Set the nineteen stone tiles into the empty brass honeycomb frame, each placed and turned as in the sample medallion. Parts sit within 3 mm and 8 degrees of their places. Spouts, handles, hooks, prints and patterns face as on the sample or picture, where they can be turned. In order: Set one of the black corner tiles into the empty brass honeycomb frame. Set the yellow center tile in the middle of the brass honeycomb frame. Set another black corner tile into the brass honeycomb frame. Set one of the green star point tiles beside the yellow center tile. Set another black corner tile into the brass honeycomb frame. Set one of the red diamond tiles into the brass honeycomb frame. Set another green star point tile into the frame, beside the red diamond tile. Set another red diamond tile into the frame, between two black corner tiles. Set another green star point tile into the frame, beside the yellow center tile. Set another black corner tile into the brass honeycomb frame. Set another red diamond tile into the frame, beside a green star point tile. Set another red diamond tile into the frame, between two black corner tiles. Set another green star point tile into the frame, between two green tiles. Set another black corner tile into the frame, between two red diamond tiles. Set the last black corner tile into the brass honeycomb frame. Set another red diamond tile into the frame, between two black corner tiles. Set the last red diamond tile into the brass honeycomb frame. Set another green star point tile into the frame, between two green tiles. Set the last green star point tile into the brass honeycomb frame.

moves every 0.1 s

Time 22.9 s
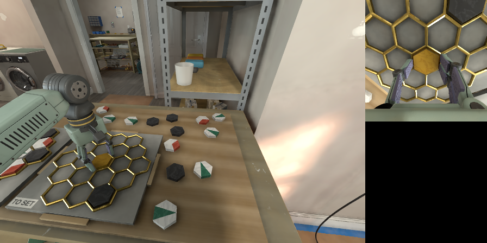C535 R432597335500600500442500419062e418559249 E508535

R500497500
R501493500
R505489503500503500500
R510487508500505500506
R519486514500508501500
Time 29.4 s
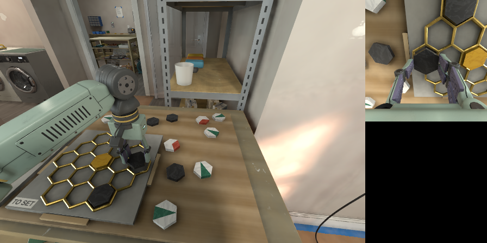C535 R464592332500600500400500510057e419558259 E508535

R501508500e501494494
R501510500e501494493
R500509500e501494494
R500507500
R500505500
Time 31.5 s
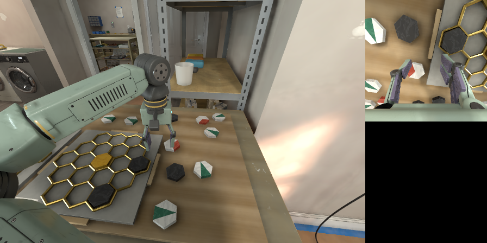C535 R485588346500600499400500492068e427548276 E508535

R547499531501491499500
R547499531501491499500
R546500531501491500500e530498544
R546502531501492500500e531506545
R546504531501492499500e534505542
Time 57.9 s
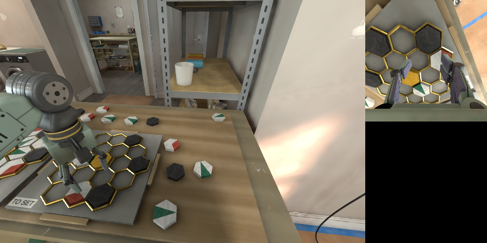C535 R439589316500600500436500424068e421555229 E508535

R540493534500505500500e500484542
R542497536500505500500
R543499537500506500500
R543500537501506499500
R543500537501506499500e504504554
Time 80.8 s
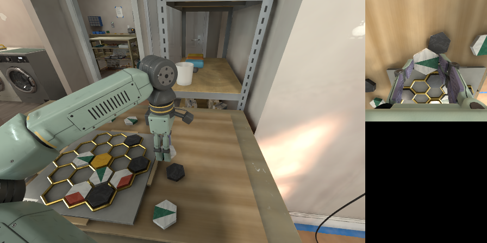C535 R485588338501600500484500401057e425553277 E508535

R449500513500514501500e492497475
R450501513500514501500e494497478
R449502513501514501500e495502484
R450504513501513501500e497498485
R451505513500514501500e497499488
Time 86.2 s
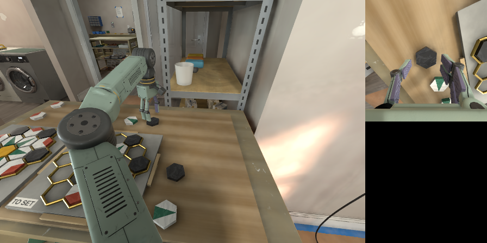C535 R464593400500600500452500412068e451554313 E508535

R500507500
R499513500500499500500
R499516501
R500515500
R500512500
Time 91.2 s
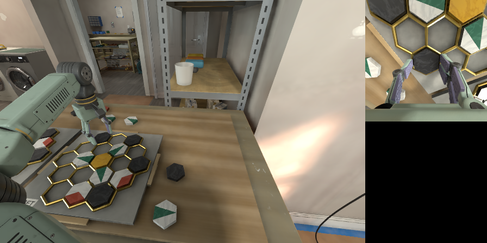C535 R418597365500600500442500419062e424557277 E508535

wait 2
R500497500
R501493500
R505489504500500501500
R510486509501500502506
R519485518502500503500
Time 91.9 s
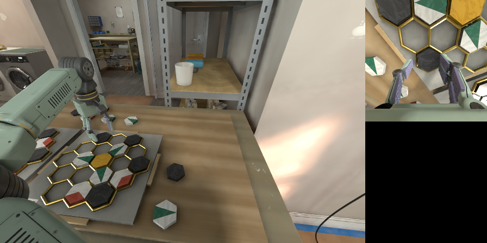C535 R420593367499600501442500419063e426555279 E508535

R528486525502500503500
R537489532502500503500
R541493535502500503500
R543496538503500503500
R543499538503500503500
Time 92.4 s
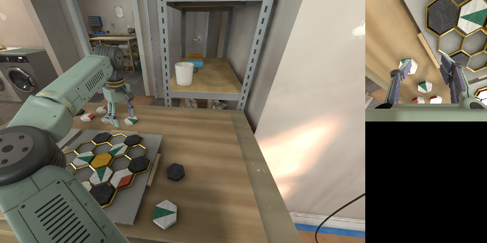C535 R440588384493600504442500419068e436551295 E508535

R542500537503500503500
R543500537503500503500
R544500538503500503500
R542500537503500503500
R543500538503500503500
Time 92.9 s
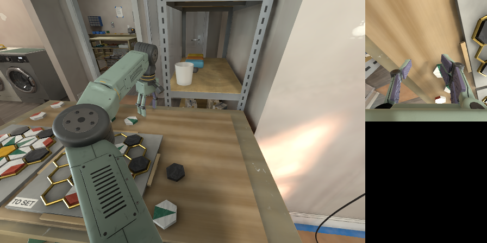C535 R463588405488599509442500419068e454551314 E508535

R541500536503500503500
R537501533503500503500
R530501527503500503500
R521500519502500503500
R513500512
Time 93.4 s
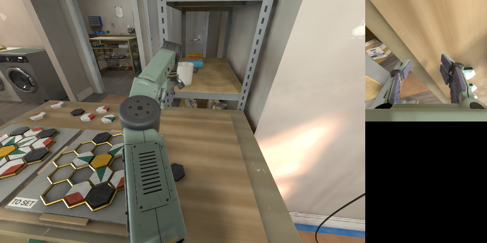C535 R480588420483598512442500419068e477553327 E508535

R506500506501500501500
hold
hold
hold
hold
hold
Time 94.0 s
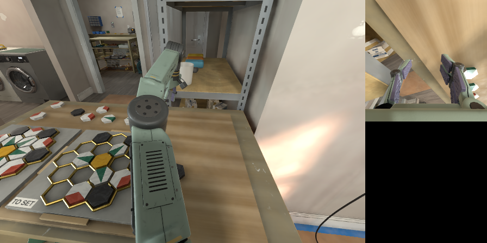C535 R482588422482598513442500419068e480553328 E508535

B499502500
B499505500
B500509500
B500511500
B500514500
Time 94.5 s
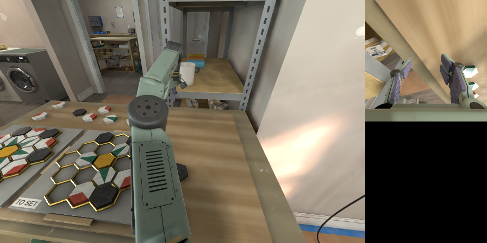C535 R482588422482597513442500419068e480553328 E508535

B500516500
B500519500
B500521500
B499524500
B499526500
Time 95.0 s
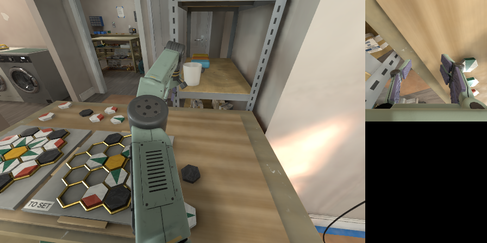C535 R482588422482597513442500419068e480553328 E508535

B499528500
B500530500
B500533500
B500534499
B499536499
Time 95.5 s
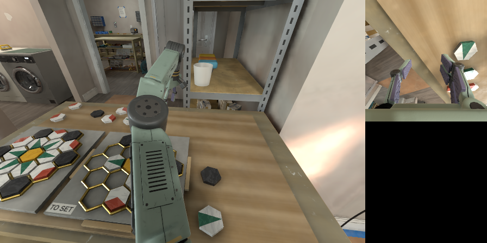C535 R482588422482597513442500419068e480553328 E508535

B499537500
B499539500
B499541500
B499542500
B500544500
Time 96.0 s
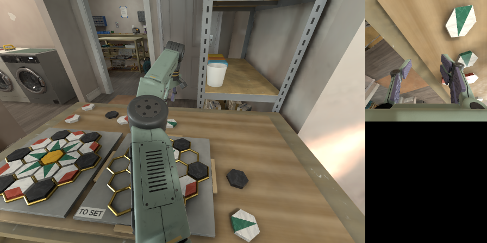C535 R482588422482597513442500419068e479553328 E508535

B500544500
B499545500
B499545500
R500499500 B499547499
B499546500
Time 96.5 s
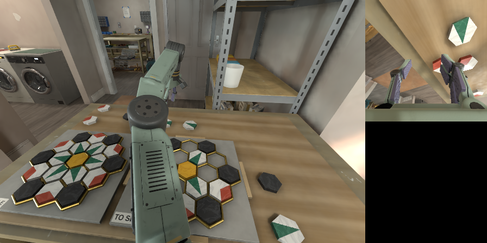C535 R482588422482597513442500419068e480553328 E508535

B499545500
B500546500
B500546499
B499546500
B499544500
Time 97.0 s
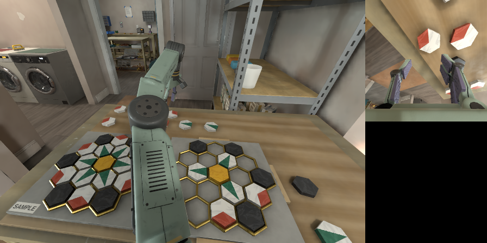C535 R482588422482598513442500419068e480553328 E508535

B499544500
B499543500
B499543500
B500541500
B500539499
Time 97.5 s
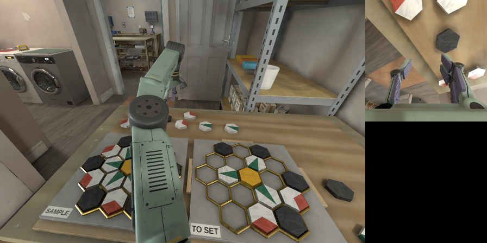C535 R482588422482598513442500419068e480553328 E508535

B499538499
B499537500
B499535500
B500533500
B500531500
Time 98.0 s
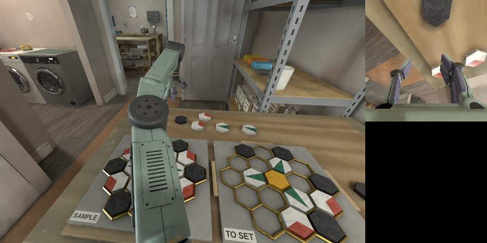C535 R482588422482598513442500419068e480553328 E508535

B499529500
B499526500
B500524500
B500522500
B500520500
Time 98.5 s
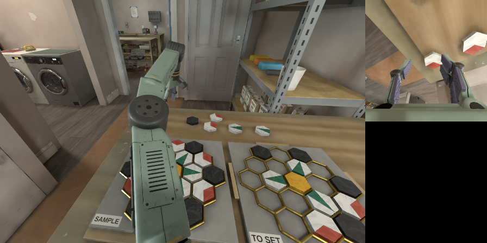C535 R482588422482598513442500419068e480553328 E508535

B499517500
B500514500
B500511500
B500508500
B500505500
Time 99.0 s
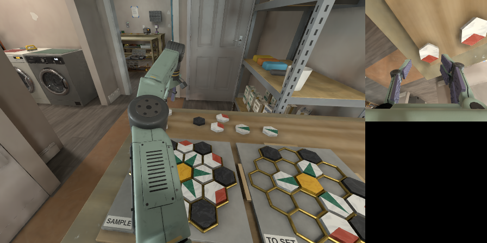C535 R482588422482598513442500419068e480553328 E508535

B500503500
hold
hold
hold
E491502
E467508
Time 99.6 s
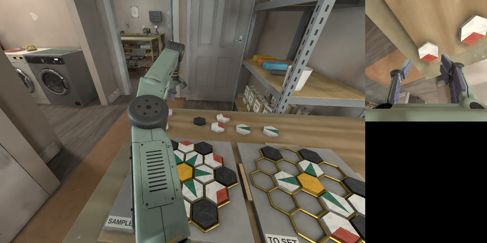C535 R481588422482598513442500418068e480553328 E508535

E435517
E406524
E393528
E398526
E424519
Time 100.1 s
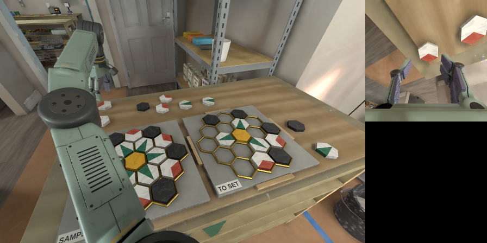C541 R399586394478598504484500401068e439551309 E482541

hold
hold
hold
hold
hold
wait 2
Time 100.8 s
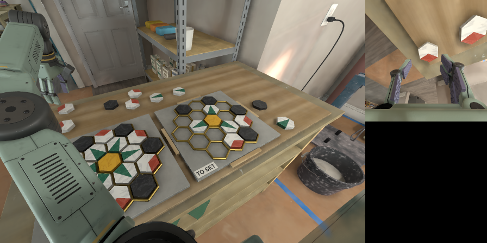C543 R376585377478598500498500400068e428550299 E474543

R499502499
R498505498
R497508497
R496510497
R496509497
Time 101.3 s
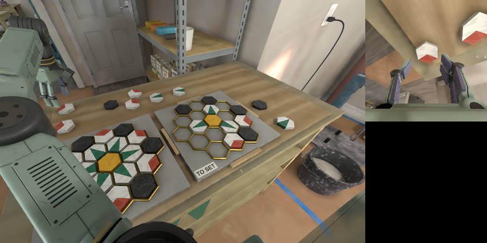C543 R374589376478597500499500400068e426551297 E474543

R497507498
R499504499
hold
R500500500
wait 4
R501500500500498501500
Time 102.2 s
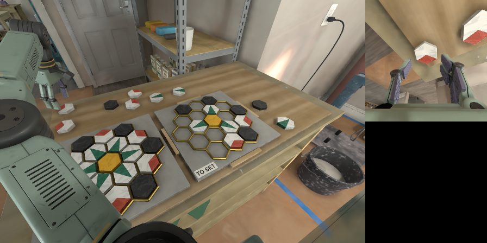C543 R374590375478598500499500400068e425552296 E474543

R503501500500496501500
R504506500500494500500
R504512500500492500500
R502516500500493500500
R500515500500496500500
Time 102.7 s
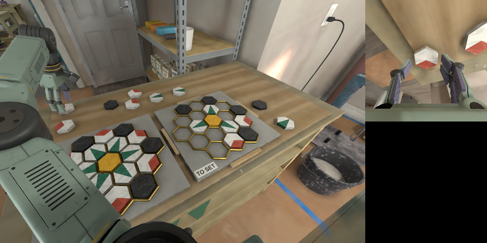C543 R376594376477597498509500400068e424554295 E474543

R499511500
R499506500
hold
hold
R500500500500500500486
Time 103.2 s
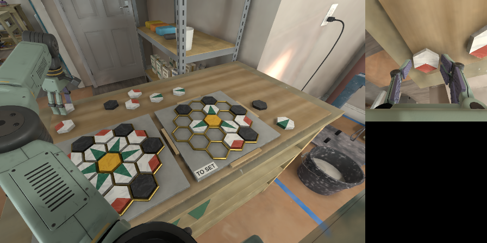C543 R375598375477597497511500401068e423555295 E474543

hold
hold
hold
hold
hold
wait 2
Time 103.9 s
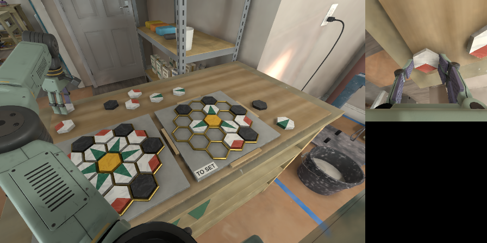C543 R375598375477597497511500401057e423555295 E474543

R500496500500500500492
R502491500
R507486498500498500500
R514482496500495500500
R524481492500493500500
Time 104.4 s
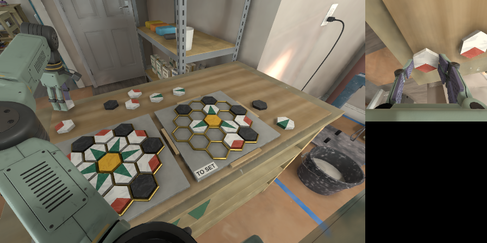C543 R379591374477597496516500401057e424552294 E474543

R535481488500491500500
R545485485500490500500
R552490483500490499500
R554496483500491499500
R555499482500491499500
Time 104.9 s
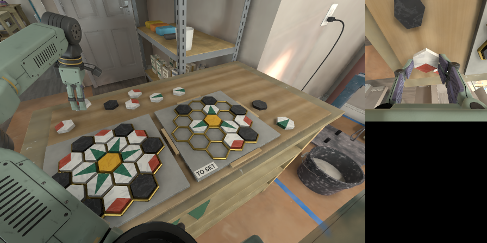C543 R405586366477597493532501405057e421544282 E474543

R556500482499490498500
R555500482499490498500
R556501482499490499500
R556501482500490499500
R556500482500490499500
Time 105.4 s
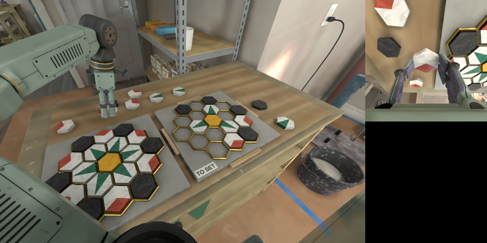C543 R434586357479597489549501413057e421539278 E474543

R555500482500490499500
R556500483500491499500e505498507
R556500483500491498500e503504512
R555501483499490498500e506500513
R555501483499490499500e510495514
